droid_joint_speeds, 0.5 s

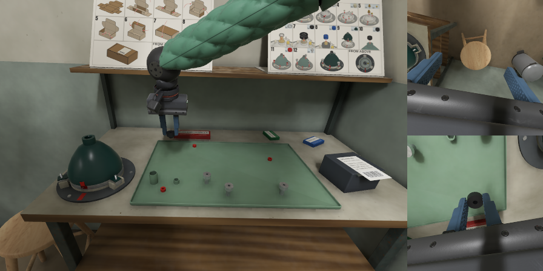R joints 79 33 -111 93 67 -60 69, 805 -120 142, 18 0 -98, -1 100 0, 27. L joints 19 70 -30 124 69 -93 42, 572 438 296, 0 0 -100, 0 100 0, 110. Torso joints 930. Base. Camera 256 -224 401, 90 -1 -44, 1 -100 3

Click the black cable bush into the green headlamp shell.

[0.02, -0.32, 0.06, 0.06, 0.03, -0.19, 0.32, 0.99, 0.00, 0.00, 0.00, 0.00, 0.00, -0.01, 0.00, 0.00, -0.002, 0.000, 0.000, 0.000]
